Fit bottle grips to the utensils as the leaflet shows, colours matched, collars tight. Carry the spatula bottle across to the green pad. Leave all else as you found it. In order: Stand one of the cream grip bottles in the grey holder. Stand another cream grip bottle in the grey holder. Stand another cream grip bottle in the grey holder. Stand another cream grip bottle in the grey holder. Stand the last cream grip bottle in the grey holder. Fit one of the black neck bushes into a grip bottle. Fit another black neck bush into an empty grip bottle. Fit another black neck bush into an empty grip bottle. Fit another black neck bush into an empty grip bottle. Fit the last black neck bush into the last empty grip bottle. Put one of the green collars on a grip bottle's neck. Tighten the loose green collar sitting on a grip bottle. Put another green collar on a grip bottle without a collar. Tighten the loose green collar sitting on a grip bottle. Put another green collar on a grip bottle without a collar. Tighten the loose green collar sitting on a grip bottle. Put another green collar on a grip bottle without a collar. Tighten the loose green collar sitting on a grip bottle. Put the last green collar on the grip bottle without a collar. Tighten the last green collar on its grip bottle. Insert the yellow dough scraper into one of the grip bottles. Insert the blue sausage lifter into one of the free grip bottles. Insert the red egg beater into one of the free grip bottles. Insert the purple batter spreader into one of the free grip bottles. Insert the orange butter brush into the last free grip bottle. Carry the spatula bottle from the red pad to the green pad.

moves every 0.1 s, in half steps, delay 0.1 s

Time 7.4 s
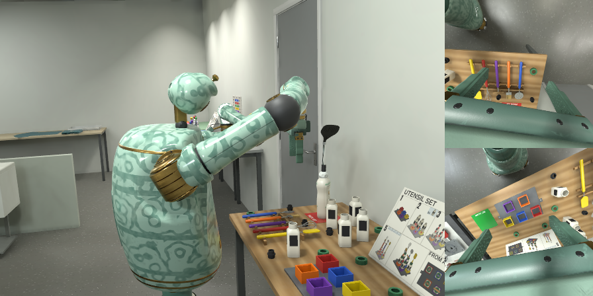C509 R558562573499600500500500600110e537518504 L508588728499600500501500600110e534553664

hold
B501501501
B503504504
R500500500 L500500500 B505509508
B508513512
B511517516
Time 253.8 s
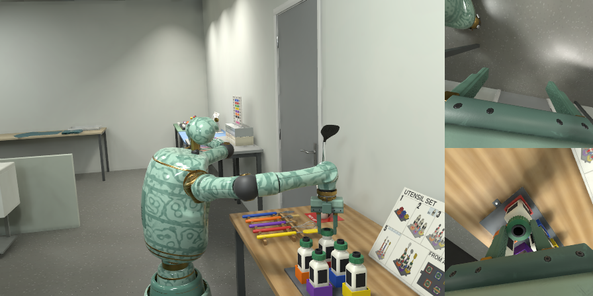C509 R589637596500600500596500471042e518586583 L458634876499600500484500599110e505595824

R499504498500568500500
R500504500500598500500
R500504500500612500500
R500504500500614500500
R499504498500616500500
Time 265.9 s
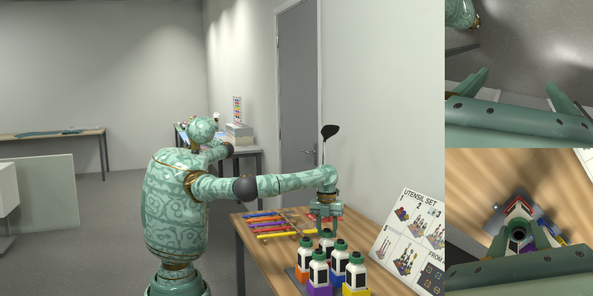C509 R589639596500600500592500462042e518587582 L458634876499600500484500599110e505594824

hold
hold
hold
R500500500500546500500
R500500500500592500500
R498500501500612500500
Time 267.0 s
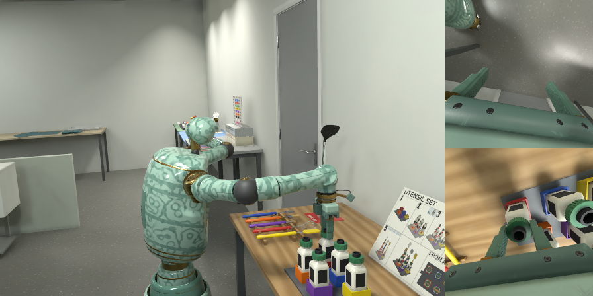C509 R589639596500600500491500400042e519590582 L458634876499600500484500599110e505594824

R498502501500614500500
R499502498502616499500
R500502500502614499500
R500502500502612499500
R500502500500596500500
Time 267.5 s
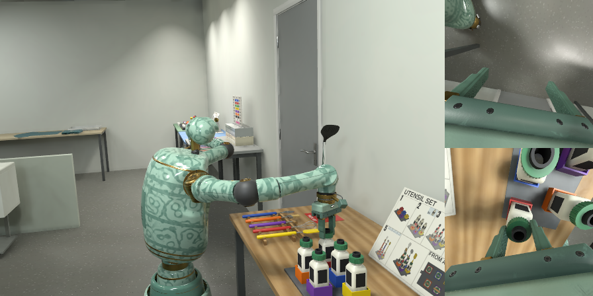C509 R589639596500600500406500466042e519591582 L458634876499600500484500599110e505595824

R500502500500578500500
R500502500502568499500
R499502498502568499500
R499502498500570500500
R497502499500566500500
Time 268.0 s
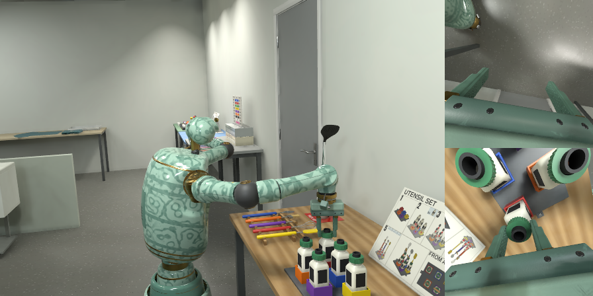C509 R589639596500600500403500524042e519593582 L458634876499600500484500599110e505595824

R500500500500482500500
R500498500
R500498500500476500500
hold
hold
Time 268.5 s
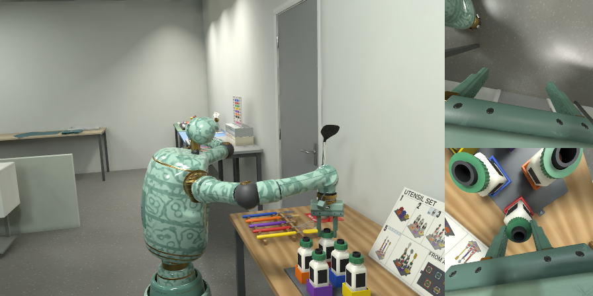C509 R589640596500600500403500523042e519593582 L458634876499600500484500599110e505595824

R500498500500498500520
hold
hold
hold
R497500499500486500500
R497500499500444500500
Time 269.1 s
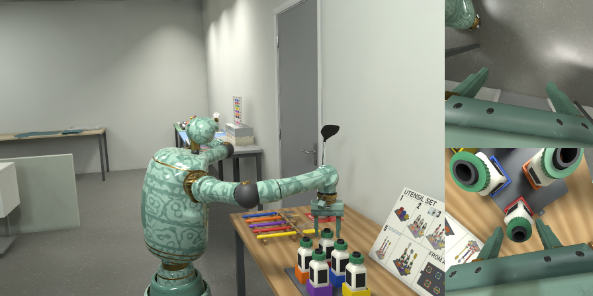C509 R590639596500600500402499519062e519593582 L458634876499600500484500599110e505595824

R498498501499406498500
R500498500499388498500
R500498500500396500500
R500500500500432500500
R500492500500468500500
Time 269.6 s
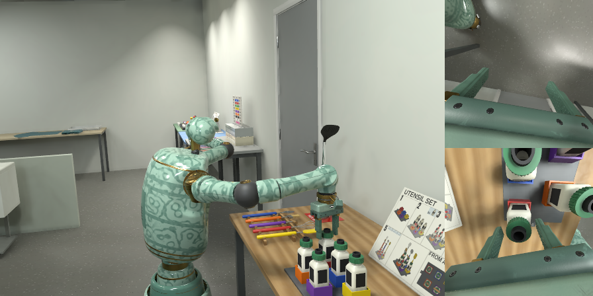C509 R590639596500600500417500444062e519592582 L458634876499600500484500599110e505595824

R497470499500488500500
R497452506500496500500
R493448520503496501500
R486454537504490503474
R481470561506480506500
